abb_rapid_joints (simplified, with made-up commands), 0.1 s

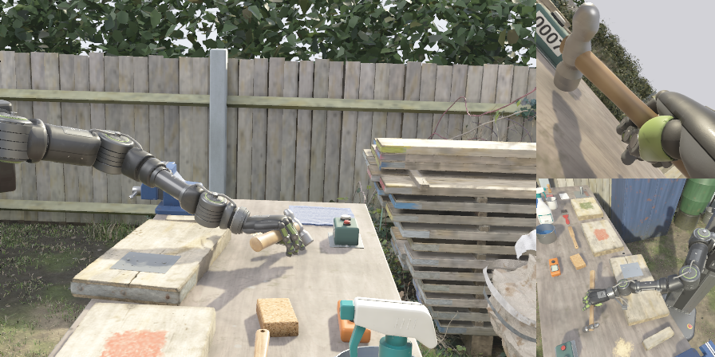R joints 79 -4 -73 76 9 22 73, 549 -578 30, 31 -50 -81, 59 -56 58, 0, tips 17 61 105, 25 69 114, 7 39 107, -11 57 109, -27 55 98. Torso joints 788. Camera -514 -1638 537, 66 72 -22, 74 -67 3
MoveAbsJ [79.4,-3.8,-73.0,75.8,8.6,22.5,72.6], v10, fine, tool0;
g_MoveTo 0.0;
Set_thumb [17.1,61.0,104.9];
Set_index [25.1,69.1,113.6];
Set_middle [6.8,39.3,106.9];
Set_ring [-11.3,56.5,108.9];
Set_little [-27.0,55.2,98.4];
Set_torso [788.2];

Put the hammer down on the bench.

MoveAbsJ [80.6,-3.9,-72.4,76.7,7.5,23.1,73.0], v50, fine, tool0;
g_MoveTo 8.3;
Set_thumb [15.1,40.0,110.9];
Set_index [25.1,73.1,113.6];
Set_middle [3.8,56.3,112.9];
Set_ring [-11.3,63.5,110.8];
Set_little [-27.0,65.3,99.4];
